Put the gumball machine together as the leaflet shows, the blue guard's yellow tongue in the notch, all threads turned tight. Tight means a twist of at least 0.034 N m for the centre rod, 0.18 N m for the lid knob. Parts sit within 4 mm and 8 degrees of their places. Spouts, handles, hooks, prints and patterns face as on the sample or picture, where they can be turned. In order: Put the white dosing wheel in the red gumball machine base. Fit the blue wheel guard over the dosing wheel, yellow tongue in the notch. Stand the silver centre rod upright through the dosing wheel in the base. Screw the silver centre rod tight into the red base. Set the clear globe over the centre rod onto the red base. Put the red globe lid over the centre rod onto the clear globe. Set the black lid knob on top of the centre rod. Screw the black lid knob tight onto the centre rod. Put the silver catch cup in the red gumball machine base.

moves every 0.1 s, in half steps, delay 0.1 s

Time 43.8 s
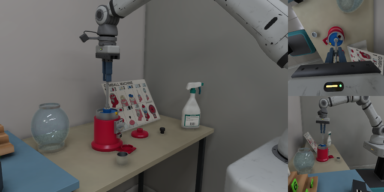C511 R466529464500600500451500587014e536444408

R504500500498622502500
R504500500498622500500
R504500500498622500500
R504500498498622500500
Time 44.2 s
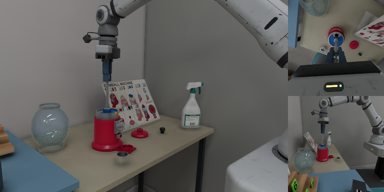C511 R466529464499600500532500595014e537444408

R504500498498622500500
R504500498498622500500
R504500498498622500500
R502500498498622500500
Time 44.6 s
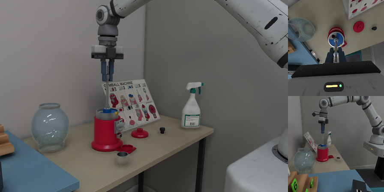C511 R466529464500600501592500539014e537444408

R502500498498622500500
R502500498498622502500
R502500498498622502500
R502500498498620502500
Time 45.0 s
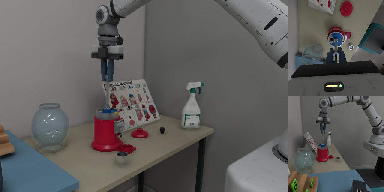C511 R466529464500600500591500458014e537444408

R502502498498620500500
R502502498500622500500
R500502498500622500500
R500504500500620500504
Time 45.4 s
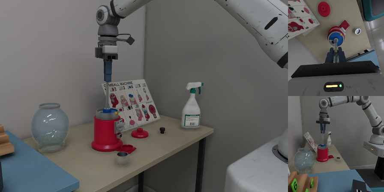C511 R466529464500600500529500404014e537444408

R500504500500612500510
R500502500500574500509
R500498500500524500500
R500496498500460500500
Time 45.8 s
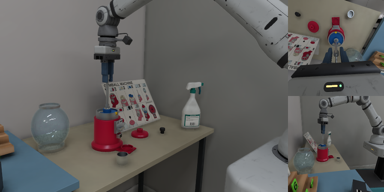C511 R466530464500600500459500409024e536444408

R500498500500410500500
R500498500500384500500
R502498500500380500500
R500500500500380500500
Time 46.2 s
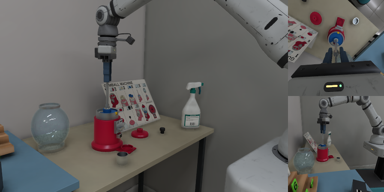C511 R466529464500600500506500400023e537444408

R500500500500380500500
R500500500500380500500
R500498500502380500500
R500498500502380500500
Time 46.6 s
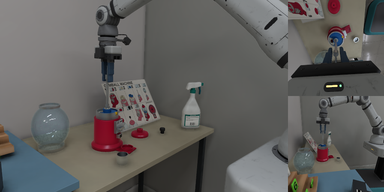C511 R466529464500600500578500437023e536444409

R500500498500378500500
R502500498500378500500
R502500500500380500500
R500498500500380500500
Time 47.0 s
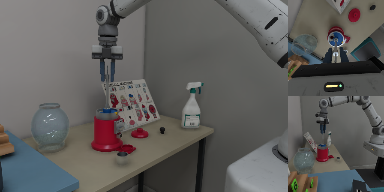C511 R466529464500600500599500516023e537444408

R500500500500380500500
R500500500502380500500
R500500500502380500500
R500500500502380500500
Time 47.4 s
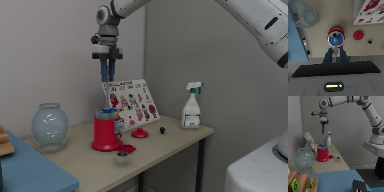C511 R466529464500600500555500584023e537444408

R500500500500380500500
R500498500500380500500
R500498500502378500500
R500500500502378500500
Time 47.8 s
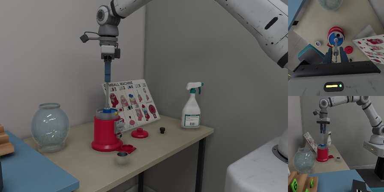C511 R466529464500600500475500597023e537444409

R502500498502380500500
R500500500502380500500
R500500500502380500500
R500498500502380500500
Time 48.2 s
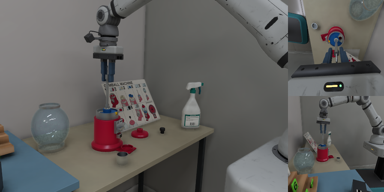C511 R466529464500600500411500546023e537444408

R500500500500380498500
R500498500500380500500
R500500500500388500486
R502498500502426500500
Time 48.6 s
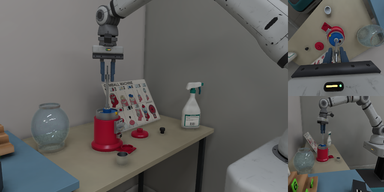C511 R466529464500600500406500465023e537444409

R500500500502468500500
R500500500500494500500
hold
hold
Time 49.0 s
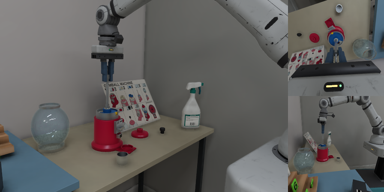C511 R466529464500600500423500436014e537444408

R502502500500544500494
R502504500500588500500
R502506500498614500500
R502506500498616500500
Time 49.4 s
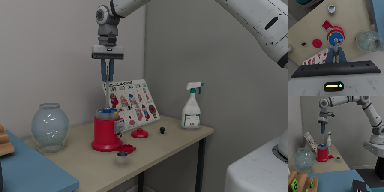C511 R466529464500600500405500469014e537444408

R502508500498616500500
R502508500498616500500
R502508500498616500500
R502508500498616500500
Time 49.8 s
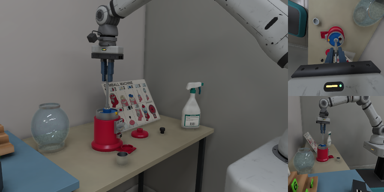C511 R466529464500600500411500546014e536444408

R504508500500616500500
R504508500500616500500
R504508500498616500500
R504508500498616500500
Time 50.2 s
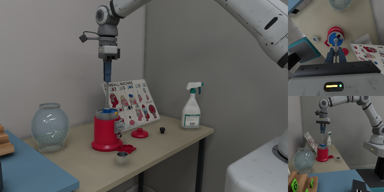C511 R466529464500600500471500596014e537444408

R504508500498616500500
R504508500500616500500
R504508500498616500500
R504508498498616500500
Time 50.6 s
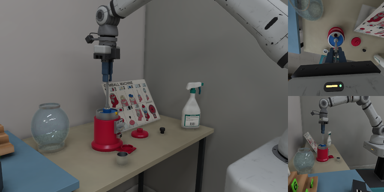C511 R466529464500600501548500588014e537444408

R504506498498616500500
R504506498498616500500
R502506498498616500500
R502506498498616500500
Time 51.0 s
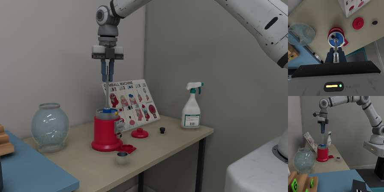C511 R466529464500600501596500527014e537444408

R502506498498616500500
R502506498498616500500
R502506498498616502500
R502506498498616502500
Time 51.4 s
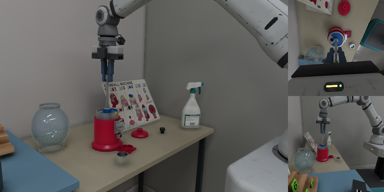C511 R466529464500600501587500450014e536444408

R502506498498616502500
R502506498498610500500
R502506498498584500500
R502506500500556500500
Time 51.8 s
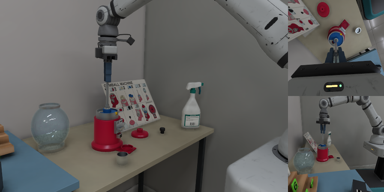C511 R466529464500600500528500404014e537444408

R502506500500538500500
R502506500500534500500
R502506500500534500504
R502506500500534500500
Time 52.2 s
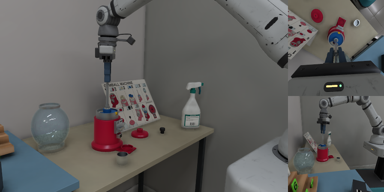C511 R466529464500600500502500400014e537444408

R502506500500534500500
R500506500500534500500
R500506500500534498500
R500506500500534498500
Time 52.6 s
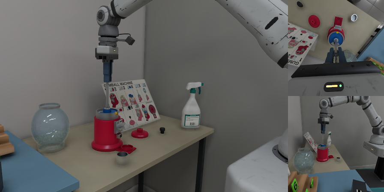C511 R466529464499600500479500402014e537444408

R500506500500534500500
R500506500500532500500
R500506500500522500500
R500500500500496500500
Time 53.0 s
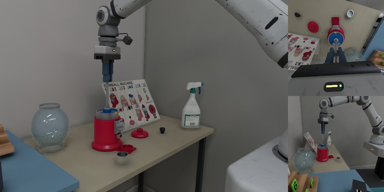C511 R466529464500600500458500409014e537444408

hold
hold
hold
hold
R500500500500508500500
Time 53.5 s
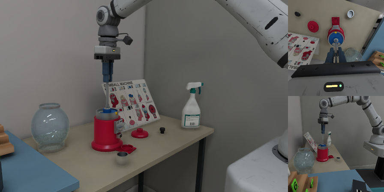C511 R466529464500600500462500408014e537444408

R500502500500516500500
R500502500500514500500
R500502500500508500517
hold
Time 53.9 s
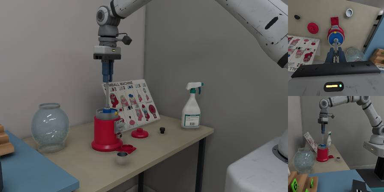C511 R466529464500600500456500410014e537444408

hold
hold
hold
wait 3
R500478500
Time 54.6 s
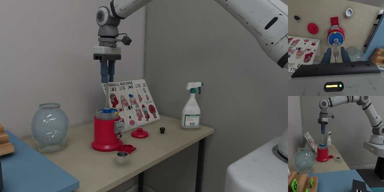C511 R466530464500600500455500411031e537444408

R500454500
R500434500
R498432498500498500540
R488452495502488500540
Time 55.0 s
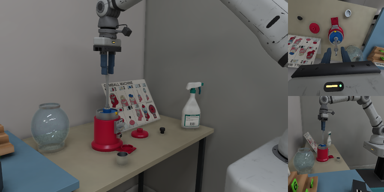C511 R466520464500600500455500411031e538442407

R478474491504474500540
R468496490508456500540
R466506492512442501540
R468510492514432501540
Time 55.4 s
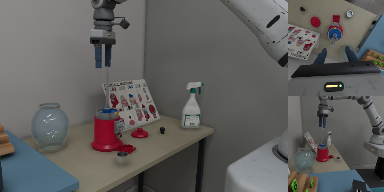C511 R462516462499600504475504403066e537442406

R468510490514430499540
R468510490514430497500
R466512490514430497500
R466512490516430495500
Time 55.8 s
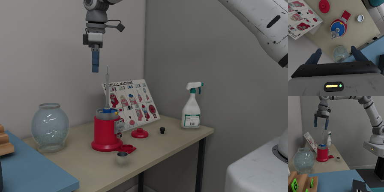C511 R455518461496599512524513404102e534443403

R468512490514430495500
R467512488514430495500
R466512490514430495500
R465510488514430495500
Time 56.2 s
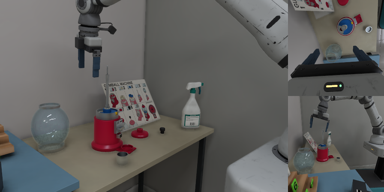C511 R448521459492598519567520428110e532444401

R463510488514430493500
R462512490514432493500
R463512488514432495500
R463512486516430495500
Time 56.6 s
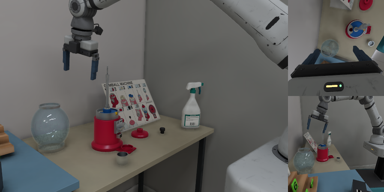C511 R441523457486596524593521470110e529445399

R463512486516430495500
R463512488516430495500
R463512488516430497500
R463512488518432497500
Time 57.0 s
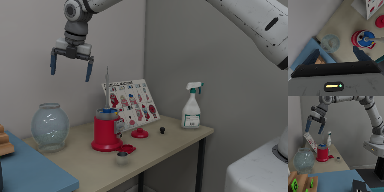C511 R433526454477594525596518520110e527447398

R463516488520432497500
R463522488522432497500
R464526490522432499500
R464532492522434499500
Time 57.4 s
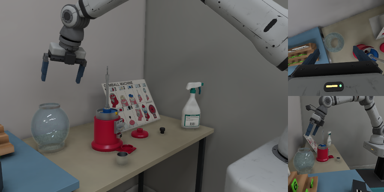C511 R426529451467591525576510564110e525448397

R464536494522442499500
R470540496516460499500
R478536499508478500500
R490522501
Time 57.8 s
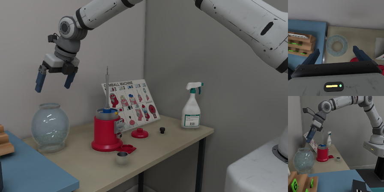C511 R419537450460589523549500587110e522452398

R498508502
hold
hold
hold
R494518506500500500479
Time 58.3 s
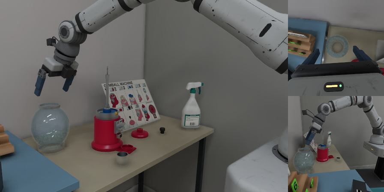C511 R418539451459588522548500588110e521454399

R485538511
R479556515
R479556513
R486548509
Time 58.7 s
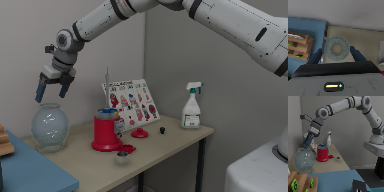C511 R415547453459588522548500588089e518459401

R490536507
R494518504
hold
hold
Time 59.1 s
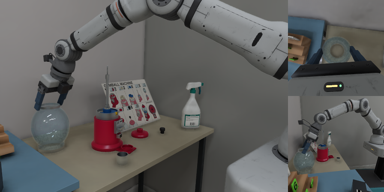C511 R413553454459588522548500588089e515465403

hold
R500500500500500500476
hold
hold
hold
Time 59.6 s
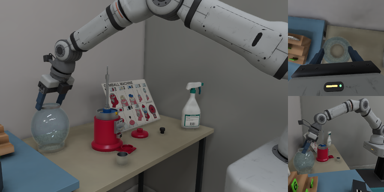C511 R413553454459588522548500588074e515466403

hold
hold
R500488500500500500491
R502470500
R506438500
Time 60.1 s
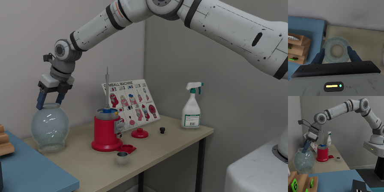C511 R413552454459588522548500588072e515465402

R514410501500502504500
R522386501498502506500
R532374502498502508500
R536368502498504508500
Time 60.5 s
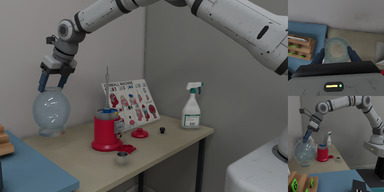C511 R416534454457588522549502587072e520457401

R536368502498504508500
R536368502498504508500
R540370504498504506500
R548372506498506504500
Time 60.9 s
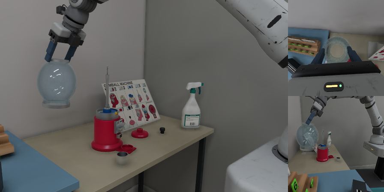C511 R424508455453586522551506586072e530443398

R556378509498508502500
R567386513500508500500
R581392518502508498500
R593406523502508494500
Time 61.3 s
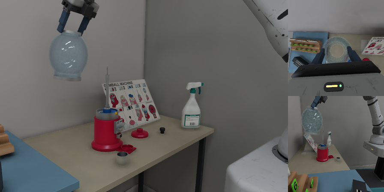C511 R436484457454586523555507583072e541434395

R605420525502510492500
R609444528503510490500
R605468527503510490500
R581500522502506492500
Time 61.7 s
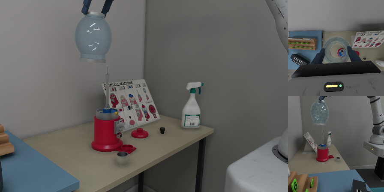C511 R456469462460587528561503579072e554425392

R549532515
R522564505502502498500
R506594502
R500614500
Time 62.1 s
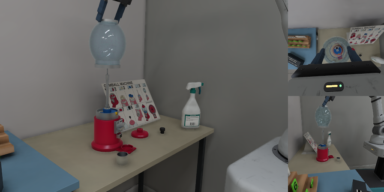C511 R465478465463588530563500578072e560422390

R500626500
R500624500
R500614500
R500590500
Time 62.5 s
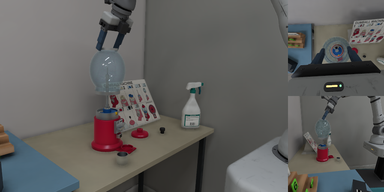C511 R465503465463588530563500578072e558423391

R502564498
R502536498
hold
R500502500
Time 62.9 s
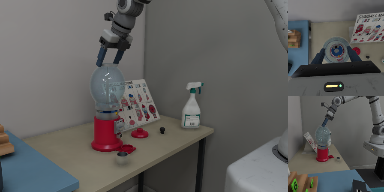C511 R465515465463588530563500578072e555426394

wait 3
R500500500
R498502498
R498504498
R500506498498498498500
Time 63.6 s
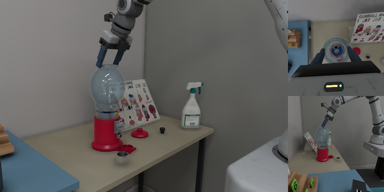C511 R465515465463588530563500578072e554426394

R502508500500492498500
R500508500500486500500
R500508500500482502500
R500510500500480500500
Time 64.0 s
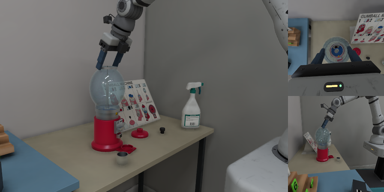C511 R465517465462588528559500581072e554427395

R500512500500480500500
R500510498500480500500
R500510498500480500500
R500510498500482500500
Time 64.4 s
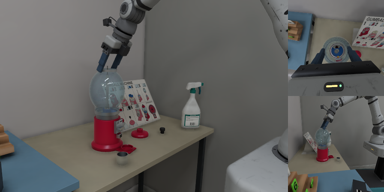C511 R465519464459588522547500588072e554427397

R500510500500488500500
R502508500
R502510500
R500510500
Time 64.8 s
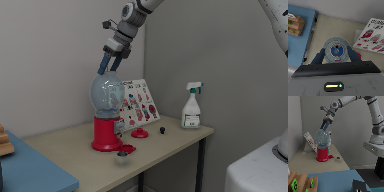C511 R465522464457589518539500592072e553428399

R500510500
R500508500
hold
hold
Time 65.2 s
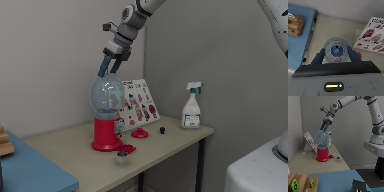C511 R465523464457588518539500592072e553429399

R500502500500500500515
R500500500
hold
hold
